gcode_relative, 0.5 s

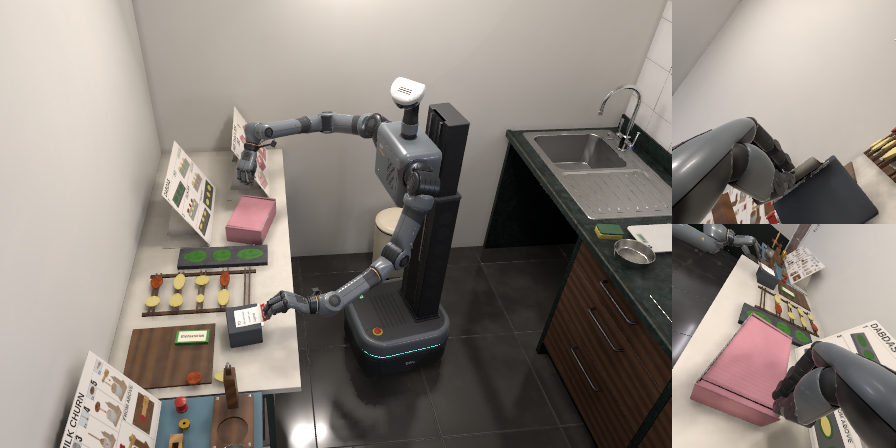R 631 -291 149, 0 0 -100, 60 80 0, 0, tips 16 38 124, 24 48 124, 6 50 124, -13 51 121. L 697 420 94, 88 -2 -47, -47 1 -88, 0, tips 17 -39 123, 24 -51 125, 6 -52 123, -13 -48 120. Base. Camera 884 1717 1475, -24 -75 -61, -96 29 3

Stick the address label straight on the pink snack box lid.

T2 G91 G1 X18.1 Y-13.2 Z63.9 A0.0 B0.1 C-0.5 S0.0
T2 M100 (thumb) 0.1 6.0 2.9
T2 M100 (index) -0.2 -0.6 0.8
T2 M100 (middle) 0.0 -0.5 1.3
T2 M100 (ring) 0.3 -0.9 1.0
